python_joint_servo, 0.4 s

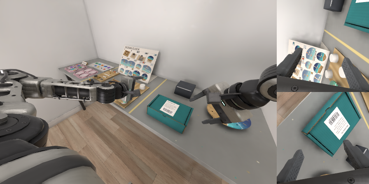R joints 109 34 -103 111 92 -55 -66, 449 -14 185, 28 41 -87, 49 71 50, 80. L joints 59 84 -75 139 2 -51 -4, 469 278 184, 95 -7 -31, -31 3 -95, 80. Torso joints 344. Base. Camera 113 48 453, 67 44 -59, 55 -83 0
right.servo_j([1.906, 0.585, -1.797, 1.939, 1.612, -0.952, -1.156])
right.gripper.move(0.080)
left.servo_j([1.023, 1.466, -1.313, 2.425, 0.035, -0.888, -0.074])
left.gripper.move(0.080)
torso.move(0.344)
base.move(0.000, 0.000, 0.000)

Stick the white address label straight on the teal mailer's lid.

right.servo_j([1.906, 0.585, -1.797, 1.939, 1.612, -0.952, -1.155])
left.servo_j([1.024, 1.471, -1.312, 2.424, 0.038, -0.884, -0.074])
